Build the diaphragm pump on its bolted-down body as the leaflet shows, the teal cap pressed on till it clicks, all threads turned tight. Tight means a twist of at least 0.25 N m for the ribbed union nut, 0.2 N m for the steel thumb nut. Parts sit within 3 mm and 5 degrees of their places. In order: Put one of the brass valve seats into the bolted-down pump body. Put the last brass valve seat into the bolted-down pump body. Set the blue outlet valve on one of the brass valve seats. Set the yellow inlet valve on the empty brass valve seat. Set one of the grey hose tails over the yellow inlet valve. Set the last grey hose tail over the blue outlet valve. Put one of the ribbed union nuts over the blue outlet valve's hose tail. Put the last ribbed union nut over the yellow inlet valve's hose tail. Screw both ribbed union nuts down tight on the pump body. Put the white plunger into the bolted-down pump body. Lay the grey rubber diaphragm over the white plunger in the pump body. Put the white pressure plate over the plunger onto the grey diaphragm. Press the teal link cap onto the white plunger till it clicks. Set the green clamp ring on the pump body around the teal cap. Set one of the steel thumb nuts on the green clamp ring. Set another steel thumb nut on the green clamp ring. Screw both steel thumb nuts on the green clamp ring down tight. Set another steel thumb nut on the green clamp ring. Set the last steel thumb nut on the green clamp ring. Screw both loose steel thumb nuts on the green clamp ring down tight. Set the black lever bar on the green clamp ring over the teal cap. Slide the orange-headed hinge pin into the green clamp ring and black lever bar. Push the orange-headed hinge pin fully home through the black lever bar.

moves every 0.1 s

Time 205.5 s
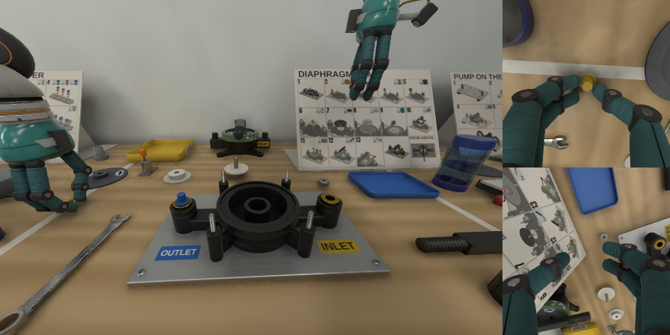C525 R555499345500600500474500403038t500472646i512527647m488527647e586435278 L411546315499600500494500600013t500515646i512486647m488485647e376459256 E500525

Lt500499500i500501500m500501500
Lt500496499i500504499m500502499
Lt500496498i500504498m500502499
Lt500494498i500506498m500504499
Lt500495498
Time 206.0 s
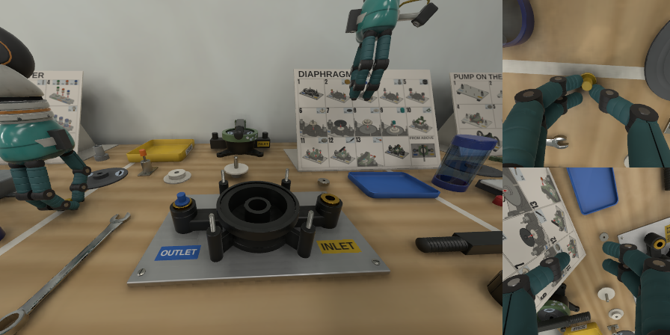C525 R555499345500600500474500403038t500472646i512527647m488527647e586435278 L411546315499600500494500600006t500512645i512488646m488489646e376459256 E500525

Lt500495498i500505498m500503499
Lt500494498i500507498m500503499
Lm500503499
R502500500 L500498500
R513500501 L500485500t500494498i500508497m500502499
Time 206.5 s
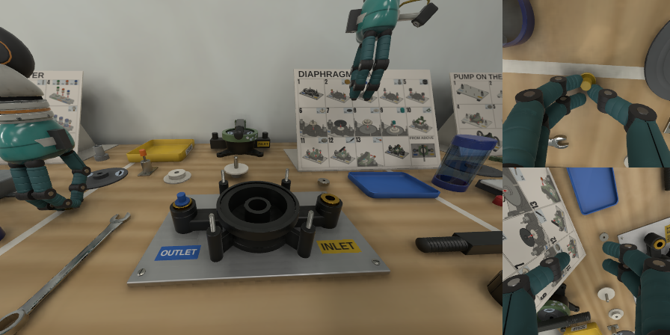C525 R556499345500600500475500403038t500472646i512527647m488527647e586435278 L411545315499600499494500600002t500510645i512488647m488493645e376459256 E500525

R526500501 L500468500
R537499500 L500453500i500509497
R544500499 L501445500e499476491
R543500500 L506443500t500496498i500508497
R537500501 L514449499i500507498m500499501
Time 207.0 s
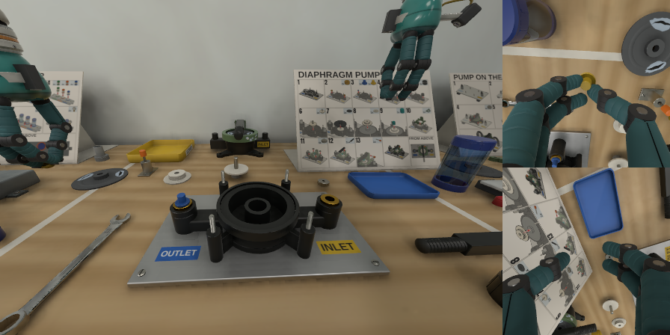C525 R575499346500600500474500403038t500472646i512527647m488527647e595437274 L412520315500600500494500600002t500510645i512488647m488494644e375449251 E500525

R528501500 L532466497t500497499
R520499500 L548482495499499500500
R511500501 L557492494
L558498495t500497499i500506498e524496526
L558500495500499500500t500498499i500505498m500499501e528495527
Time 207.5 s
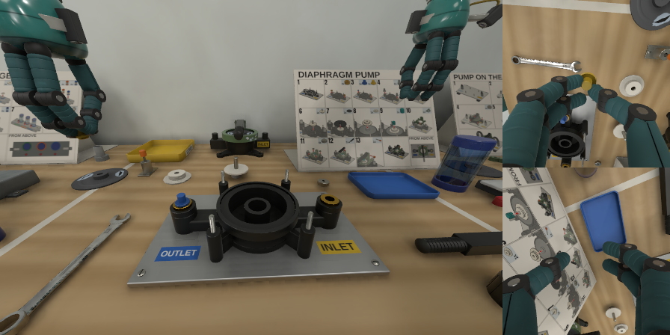C525 R584499346500600500475500403038t500472646i512527647m488527647e598438273 L438510312499600500493500600003t500511645i512489647m488493645e384445262 E500525

L558500494t500499499i500504498m500498501e531497527
L558499494t500499500m500498501e534498526
L558500494i500503499e538498525
L558500494500499499500t500497499i500504499e541498524
R500500500 L557500494
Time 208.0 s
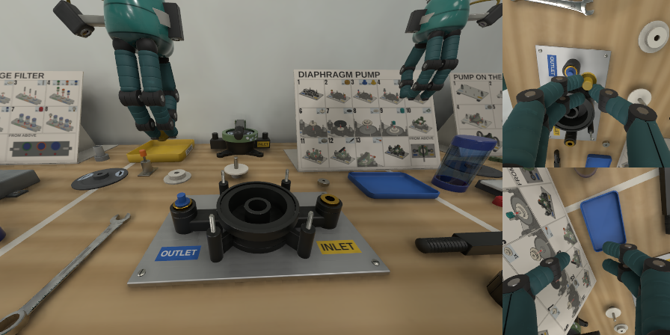C525 R584499346500600500475500403038t500472646i512527647m488527647e598438273 L470510310499600500491500600005t500512646i512489647m488491646e405443276 E500525

L557501494t500498499i500504499
R500498500500499500500 L558499495500500500500i500503498m500499500
L559500495500499500500t500499500i500503499
L559500494
R500501500 L558500494t500498499
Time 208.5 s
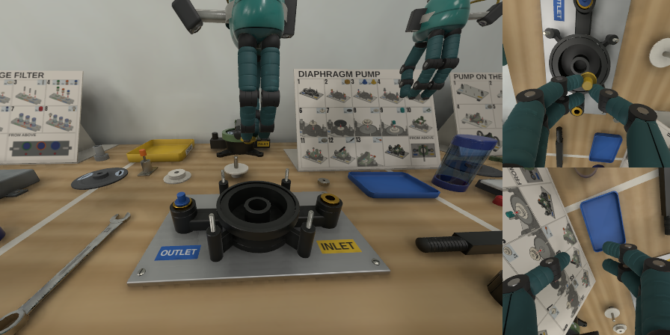C525 R584499346500600500475500403038t500472646i512527647m488527647e598438273 L502510307499600500490500600005t500512646i512489647m488491646e432444285 E500525

L557501494t500497499i500504499
L555509494500499499500m500501500
L551518495
R500500500 L534531497t500498499
L516540498
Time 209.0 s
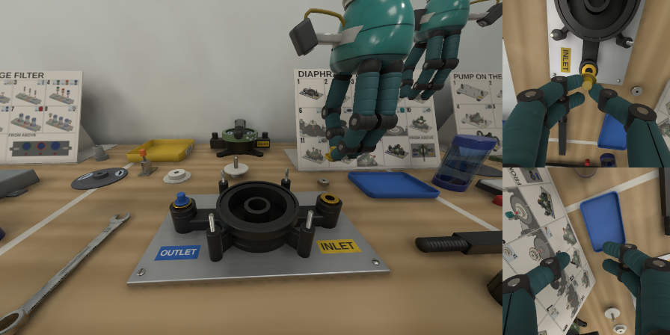C525 R584499346500600500475500403038t500472646i512527647m488527647e598438273 L529517305499600499489501599004t500511646i512489647m488491646e459450285 E500525

L504537500m500499500
L500527500t500499500i500503499
L500514500
hold
hold
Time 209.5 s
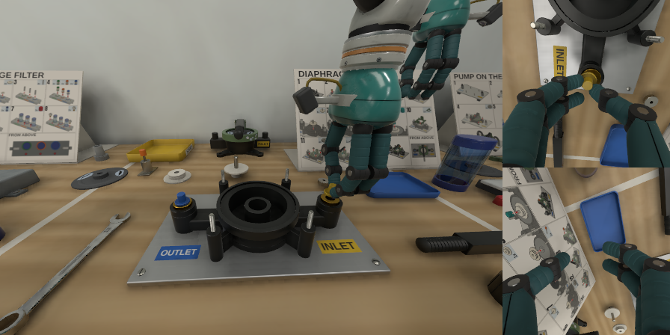C525 R584499346500600500475500403038t500472646i512527647m488527647e598437273 L531530305499600500489500599005t500512646i512489647m488490646e461457285 E500525

hold
L499500501i500502499
L500501503498500499500
L500502504495500498500
L500504503
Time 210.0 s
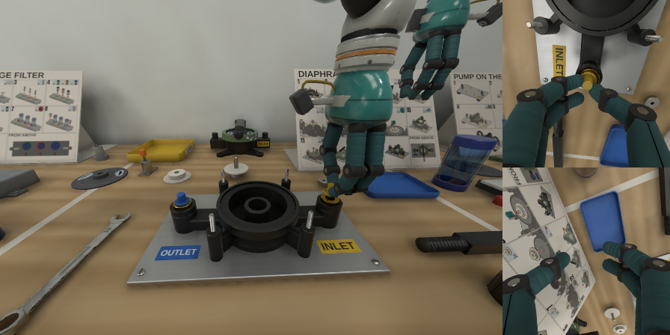C525 R584499346500600500475500403038t500472646i512527647m488527647e598438273 L531530306501600495489505599005t500512646i512489647m488490646e460458286 E500525

L500506502498499500500
L501506501
L500505500500500500500
L500503500
L500500500
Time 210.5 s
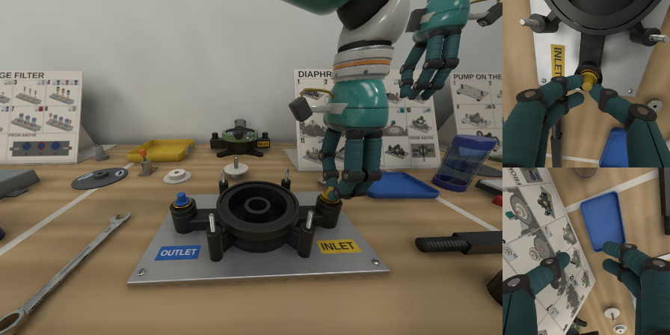C525 R584499346500600500475500403038t500472646i512527647m488527647e598438273 L531532306501600495489505599005t500512646i512489647m488490646e461460286 E500525

Lt500498499
hold
hold
hold
hold
